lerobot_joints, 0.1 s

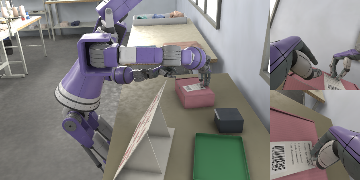R joints 113 5 -112 60 113 -33 -21, 594 106 895, 1 1 -100, 42 91 1, 7, tips 15 36 124, 21 58 125, 4 60 125, -13 60 121. L joints -1 24 -15 130 -69 -31 131, 442 172 941, 85 -40 -34, -53 -67 -53, 5, tips 15 -32 125, 16 -61 125, 6 -44 74, -10 -40 66. Torso joints 440. Base. Camera 246 -1370 1579, -3 90 -43, 100 1 -5
{"right_j1.pos": 113.3, "right_j2.pos": 5.5, "right_j3.pos": -112.5, "right_j4.pos": 59.8, "right_j5.pos": 113.5, "right_j6.pos": -33.3, "right_j7.pos": -21.1, "right_grip.pos": 8, "right_thumb_x.pos": 15.2, "right_thumb_y.pos": 36.2, "right_thumb_z.pos": 123.9, "right_index_x.pos": 21.2, "right_index_y.pos": 57.5, "right_index_z.pos": 125.3, "right_middle_x.pos": 3.9, "right_middle_y.pos": 59.7, "right_middle_z.pos": 125.4, "right_ring_x.pos": -12.7, "right_ring_y.pos": 60.2, "right_ring_z.pos": 121.4, "left_j1.pos": -1.4, "left_j2.pos": 23.5, "left_j3.pos": -14.6, "left_j4.pos": 129.8, "left_j5.pos": -68.8, "left_j6.pos": -30.7, "left_j7.pos": 131.1, "left_grip.pos": 5, "left_thumb_x.pos": 15.5, "left_thumb_y.pos": -32.2, "left_thumb_z.pos": 124.7, "left_index_x.pos": 15.8, "left_index_y.pos": -61.1, "left_index_z.pos": 125.1, "left_middle_x.pos": 6.1, "left_middle_y.pos": -43.6, "left_middle_z.pos": 74.0, "left_ring_x.pos": -9.8, "left_ring_y.pos": -40.4, "left_ring_z.pos": 65.8, "t1.pos": 439.7, "forward.pos": 0.0, "left.pos": 0.0, "turn_left.pos": 0.0}

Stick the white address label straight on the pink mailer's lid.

{"right_j1.pos": 112.7, "right_j2.pos": 5.3, "right_j3.pos": -112.7, "right_j4.pos": 59.4, "right_j5.pos": 113.4, "right_j6.pos": -33.6, "right_j7.pos": -21.5, "right_grip.pos": 15, "right_thumb_x.pos": 15.2, "right_thumb_y.pos": 31.2, "right_thumb_z.pos": 124.7, "right_index_x.pos": 21.7, "right_index_y.pos": 61.7, "right_index_z.pos": 126.8, "right_middle_x.pos": 4.1, "right_middle_y.pos": 60.1, "right_middle_z.pos": 125.1, "right_ring_x.pos": -12.7, "right_ring_y.pos": 60.3, "right_ring_z.pos": 121.4, "left_j1.pos": -1.2, "left_j2.pos": 23.5, "left_j3.pos": -14.6, "left_j4.pos": 129.7, "left_j5.pos": -68.7, "left_j6.pos": -30.7, "left_j7.pos": 131.1, "left_grip.pos": 6, "left_thumb_x.pos": 15.7, "left_thumb_y.pos": -32.0, "left_thumb_z.pos": 124.0, "left_index_x.pos": 15.8, "left_index_y.pos": -61.0, "left_index_z.pos": 125.1, "left_middle_x.pos": 6.3, "left_middle_y.pos": -43.6, "left_middle_z.pos": 73.8, "left_ring_x.pos": -10.4, "left_ring_y.pos": -40.3, "left_ring_z.pos": 65.8, "t1.pos": 439.4, "forward.pos": 0.0, "left.pos": 0.2, "turn_left.pos": 0.0}
